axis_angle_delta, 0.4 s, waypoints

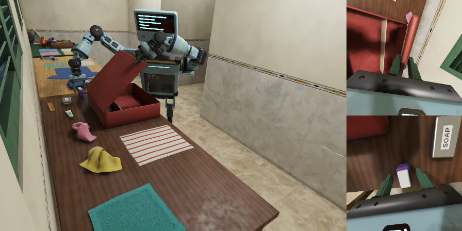R 315 -600 59, 16 13 -98, 64 -76 0, 62. L 559 -98 361, 38 -58 -72, 41 -59 70, 20. Base. Camera 1812 151 654, -89 0 -45, -4 100 6

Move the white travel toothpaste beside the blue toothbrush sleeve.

right position: 0.1 -0.4 5.8; rotation: 0.68 -0.74 -0.02 2.1; gripper: 5.9
left position: 0.0 0.0 0.0; gripper: 2.0
base: 0.0 0.0 0.0
